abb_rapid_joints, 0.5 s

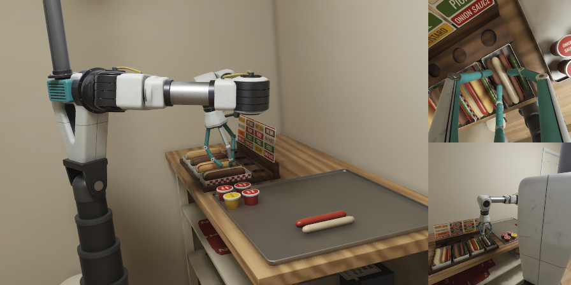R joints 81 59 -81 121 -106 93 58, 442 -217 70, 16 -9 -98, -99 -6 -15, 39, tips 0 -26 199, 23 13 199, -22 12 200. Torso joints 385. Base. Camera -625 -1296 504, 67 71 -23, 71 -70 -10
MoveAbsJ [80.5,58.6,-80.9,120.5,-105.7,93.0,57.7], vmax, fine, tool0;
g_MoveTo 38.8;
Set_thumb [0.0,-25.8,199.1];
Set_index [22.9,13.0,199.0];
Set_middle [-22.2,12.1,199.6];
Set_torso [385.0];
Set_base [0.0,0.0,0.0];

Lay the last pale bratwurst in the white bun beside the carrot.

MoveAbsJ [82.5,71.7,-79.2,122.7,-100.9,92.0,47.0], vmax, fine, tool0;
Set_thumb [0.0,-25.4,199.2];
Set_index [23.2,13.0,199.4];
Set_middle [-22.5,12.5,199.7];
Set_torso [386.3];
